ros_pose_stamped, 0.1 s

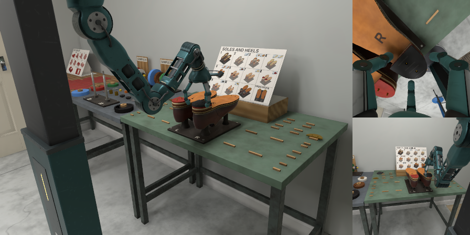R 516 -60 182, -1 -1 -100, -98 -20 1, 90, tips 0 -53 153, 46 27 152, -47 27 152. Base. Camera -361 -837 553, 64 69 -35, 72 -70 -6
pose: {position: {x: 0.5161, y: -0.0603, z: 0.1824}, orientation: {x: 0.775, y: -0.631, z: 0.000, w: 0.004}}
gripper: {position: 0.0905}
thumb: {thumb_x: 0.0000, thumb_y: -0.0533, thumb_z: 0.1528}
index: {index_x: 0.0462, index_y: 0.0267, index_z: 0.1521}
middle: {middle_x: -0.0467, middle_y: 0.0270, middle_z: 0.1524}
base: {forward: 0.0000, left: 0.0000, turn_left: 0.000}

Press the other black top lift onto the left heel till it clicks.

pose: {position: {x: 0.5171, y: -0.0541, z: 0.1993}, orientation: {x: 0.781, y: -0.625, z: 0.000, w: 0.004}}
gripper: {position: 0.0902}
thumb: {thumb_x: 0.0000, thumb_y: -0.0532, thumb_z: 0.1528}
index: {index_x: 0.0467, index_y: 0.0268, index_z: 0.1521}
middle: {middle_x: -0.0460, middle_y: 0.0267, middle_z: 0.1524}
base: {forward: -0.0001, left: 0.0000, turn_left: 0.000}
